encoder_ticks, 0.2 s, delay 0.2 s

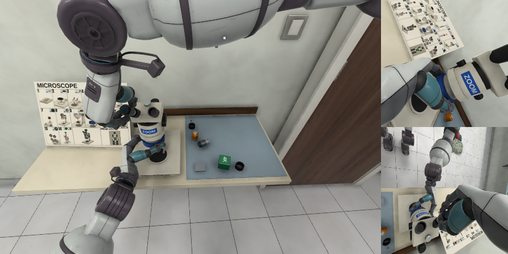R joints 143 18 -98 115 91 -63 -46, 604 155 1078, 70 -8 -71, -50 65 -57, 22, tips 22 35 153, 34 78 154, 9 79 154. L joints 24 25 -18 126 -17 -33 134, 679 123 868, 69 -72 -2, -71 -68 17, 86, tips 20 -12 156, 34 -114 157, 9 -121 155. Torso joints 395. Base. Head -3 43. Camera 232 -4 1351, 73 -4 -68, -5 -100 0
3676,2252,932,3355,3082,1333,1527,22,22,35,153,34,78,154,9,79,154,2317,2329,1846,3476,1854,1676,3574,86,20,-12,156,34,-114,157,9,-121,155,395,0,0,2048,2014,2535

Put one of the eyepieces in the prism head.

3667,2262,932,3362,3063,1349,1516,8,23,51,149,33,70,152,9,71,151,2317,2329,1846,3477,1854,1676,3575,70,22,-20,156,33,-105,158,9,-120,155,395,0,0,2048,2015,2535
